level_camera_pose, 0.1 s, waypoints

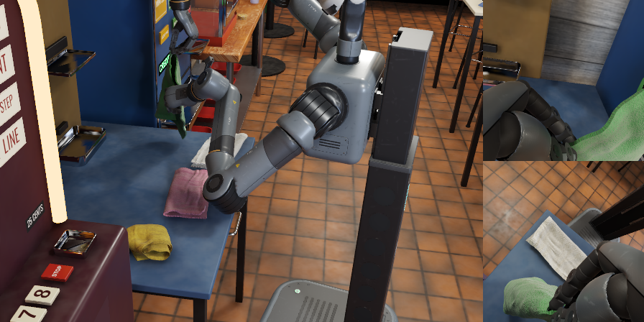R -192 593 1816, -53 84 8, 84 53 -12, 0, tips 15 37 124, 24 52 125, 6 51 126, -13 48 121. L -172 729 1694, -2 68 74, 100 -4 6, 0, tips 17 -41 124, 24 -54 125, 6 -52 125, -13 -48 121. Base. Camera 1705, 2 48 88, 100 -3 0
R452648704447584508584553488000t500500500i500500500m500500500r500500500 L457682674498568574600496506000t500500500i500500500m500500500r500500500 B500500500

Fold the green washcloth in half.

R452649705448585512582553481000t507536482i498480490m500486493r499501500 L457681673499571571600496505000t505464481i498520489m500513493
